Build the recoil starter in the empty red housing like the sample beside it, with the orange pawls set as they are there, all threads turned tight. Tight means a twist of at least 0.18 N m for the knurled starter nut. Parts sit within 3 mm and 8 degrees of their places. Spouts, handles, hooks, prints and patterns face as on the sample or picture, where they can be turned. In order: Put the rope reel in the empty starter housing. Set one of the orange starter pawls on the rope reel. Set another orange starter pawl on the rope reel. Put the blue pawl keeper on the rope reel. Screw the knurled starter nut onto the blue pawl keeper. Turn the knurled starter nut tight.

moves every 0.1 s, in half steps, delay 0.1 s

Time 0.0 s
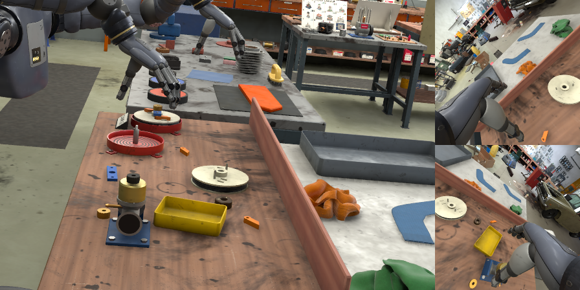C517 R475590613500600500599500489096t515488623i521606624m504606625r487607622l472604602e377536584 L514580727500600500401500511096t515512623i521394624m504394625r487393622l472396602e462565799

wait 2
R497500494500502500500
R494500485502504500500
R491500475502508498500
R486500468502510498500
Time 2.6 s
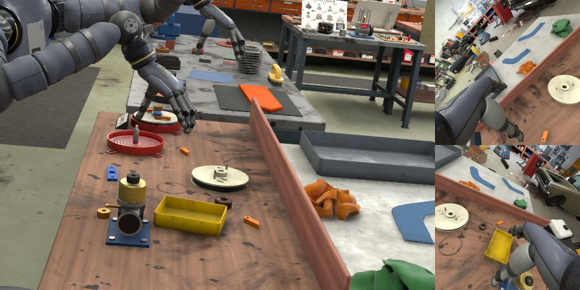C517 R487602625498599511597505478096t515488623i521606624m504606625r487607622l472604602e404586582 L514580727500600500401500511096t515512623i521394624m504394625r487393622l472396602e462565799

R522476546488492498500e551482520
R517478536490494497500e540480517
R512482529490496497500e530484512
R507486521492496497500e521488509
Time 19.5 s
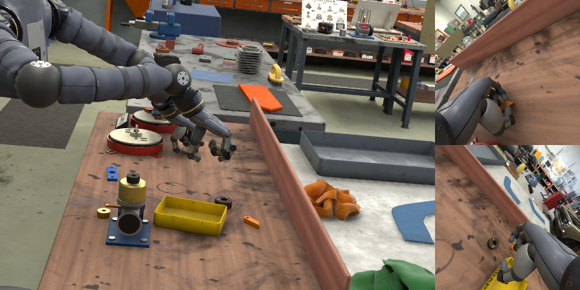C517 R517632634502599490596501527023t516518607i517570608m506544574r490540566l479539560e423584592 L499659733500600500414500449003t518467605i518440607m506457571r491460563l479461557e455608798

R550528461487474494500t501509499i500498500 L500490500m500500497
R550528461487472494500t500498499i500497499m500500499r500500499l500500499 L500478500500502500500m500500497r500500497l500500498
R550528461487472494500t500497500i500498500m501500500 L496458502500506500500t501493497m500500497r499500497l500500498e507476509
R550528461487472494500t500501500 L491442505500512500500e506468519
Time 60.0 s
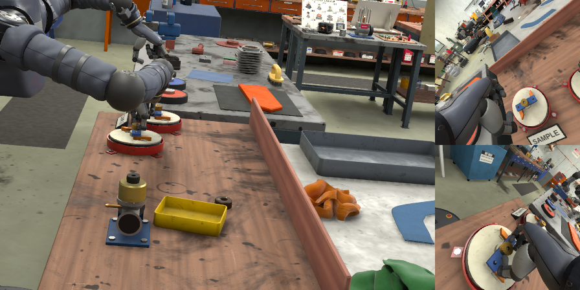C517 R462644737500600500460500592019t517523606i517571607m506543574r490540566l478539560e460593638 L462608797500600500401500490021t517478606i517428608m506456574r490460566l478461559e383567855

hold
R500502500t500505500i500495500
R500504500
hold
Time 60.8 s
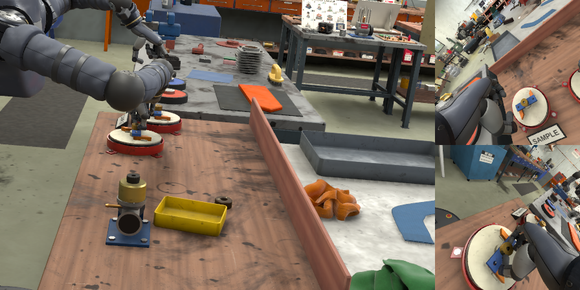C517 R462644737500600500460500592014t517526606i518566608m506543574r490540566l478539560e460593639 L462608797500600500401500490021t517478606i517428608m506456574r490460566l479461559e383567855

R500498498500522500500t502518492i503483490m500500497l501501497
R500498498500534500500t503519491i504482489m500500497r500500497
R500498500502540500500t503521490i504480488m500500497r500500497l500500498
R500498500502542500500m500500497r500500497l500500498e496490480
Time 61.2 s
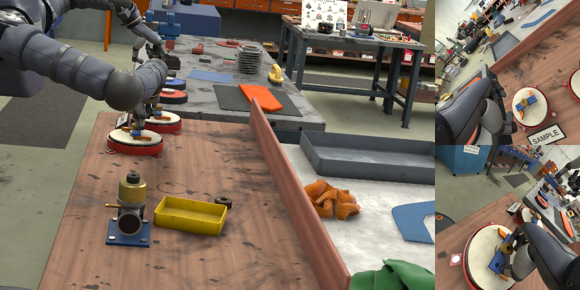C517 R462644737500600500482500598012t516527606i518566608m506544569r490540561l479540556e459592635 L462608797500600500401500490021t517478606i517428608m506456574r490460566l479461559e383567855

R500498500500544500500t504521490m500500497r500500497l500500498
R500498500500544500500m500500497l500501498
R500498500500544500500m500500497r500501497l500501498
R500498500502544500500
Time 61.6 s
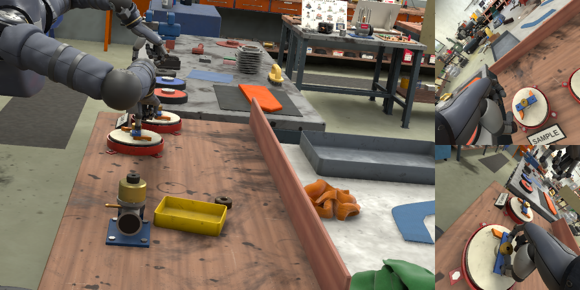C517 R462644736500600500514500599012t512528606i521565608m506544566r490540558l479541553e458592633 L462608797500600500401500490021t517478606i517428608m506456574r490460566l478461559e383567855

R500500500502546500500t508521489m500501498l500501498
R498500500500546500500t509521489m500501498r499501499
R498500500500544500500
R498500502500544500500
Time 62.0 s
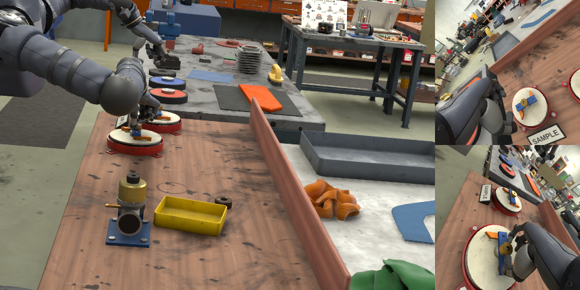C517 R462644736500600500545500589012t512528607i521565608m506545563r490541557l478542552e458596633 L462608797500600500401500490021t517478606i517428608m506456574r490460566l479461559e383567855

R498500502500542500500t510521488r500502499l500500499e503516520
R500500502500528500500
hold
Rt512521488
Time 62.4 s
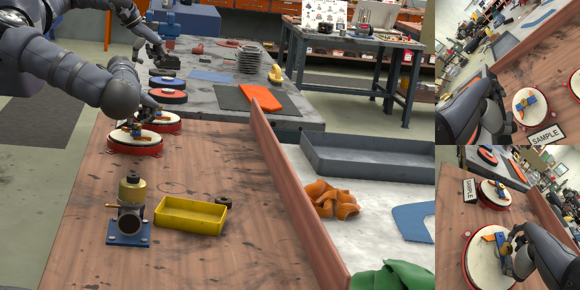C517 R462644736500600500562500579012t511528607i521565608m506545563r490543556l478542551e458598636 L462608797500600500401500490021t517478606i517428608m506456574r490460566l478461559e383567855

hold
Rt510516492i500483490 Lt499504500i499496500
R501498504t503506498i499494498 Lt498511507i498488509
R499498504t499499500i499501500 Lt499514514i499487516
Rt498498500i498503500 Lt500513515
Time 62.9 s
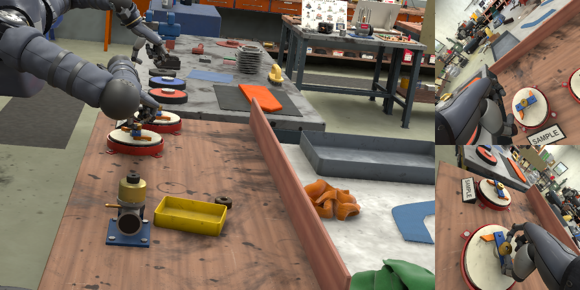C517 R462644736500600500562500579012t511528607i522565608m506545563r490543556l478542551e458598636 L462608797500600500401500490036t516488614i515416617m506456574r490460566l479461559e383567855

R498498502t499496500i500504500 Lt500507510i501495507
Rt500496500i500505500 Lt500503504i500497502
R500498500t501489501i498511500m500499505r500498504l501499504
R500490500t502484508i496518512m500498507r500499503l500499503 Lt499501500
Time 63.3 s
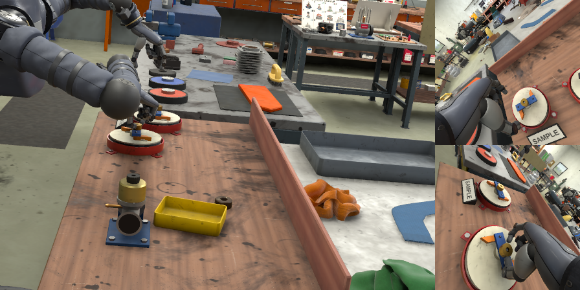C517 R462643736500600500562499578021t510522608i521572608m506544564r490543557l478541551e458598636 L462608797500600500401500490046t516495624i515411624m506456574r490460566l478461559e383567855

R498476498t503483515i496517516m500499509r500498507l501498506
R491454491500498500500t504489513i497510512m500500506r500499504l500499503
R484434484i497503504m500501504r500500504l500500503
R477416477500498500500r500500502l500500502e508446485
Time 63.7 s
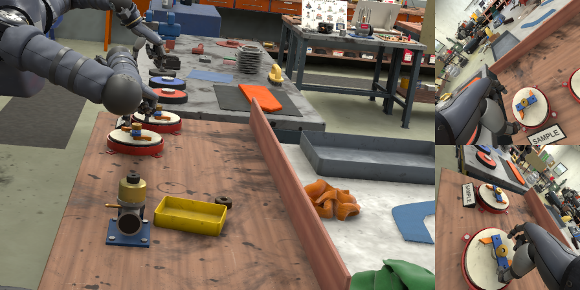C517 R460634735501600501562499579046t514505622i516589624m506543573r490541563l478540557e459593635 L462608797500600500401500490047t515496623i515411624m506456574r490460566l478461559e383567855

R470406472498496500500t501500501r500500502
R470412473498496502500t501499501m500500501r500500502
R475428477500496502500r500500502l501500501
R482450484t500499500r500499501
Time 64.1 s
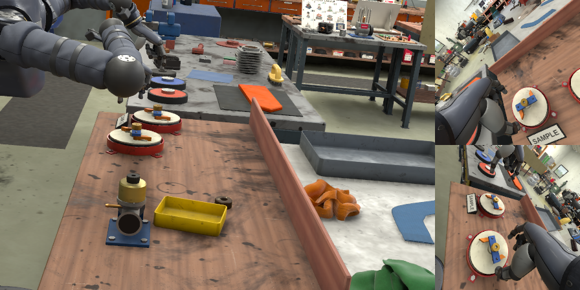C517 R454615729500600500560500580047t515504624i515589624m506544574r490541565l478539558e460581631 L462608797500600500401500490047t515496623i515411624m506456574r490460566l478461559e383567855

R489470489r500499501
R495486495
hold
hold
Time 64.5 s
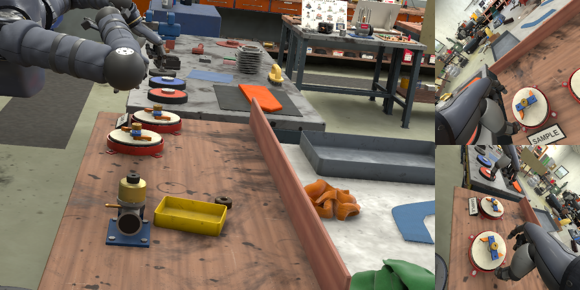C517 R453611727500600500559500581048t515504624i515589624m506544574r490540566l479540559e460579631 L462608797500600500401500490047t515496623i515411624m506456574r490460566l479461559e383567855

hold
hold
hold
hold
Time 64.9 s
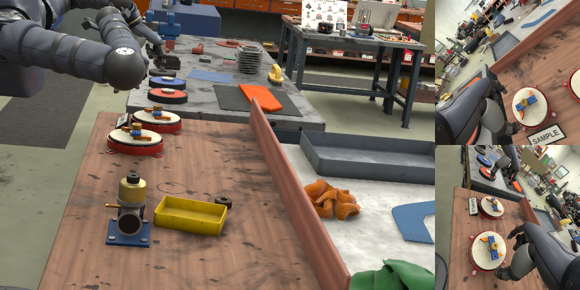C517 R453611727500600500559500581048t515504624i515589624m506544574r490540566l479540559e460579631 L462608797500600500401500490047t515496623i515411624m506456574r490460566l479461559e383567855

hold
hold
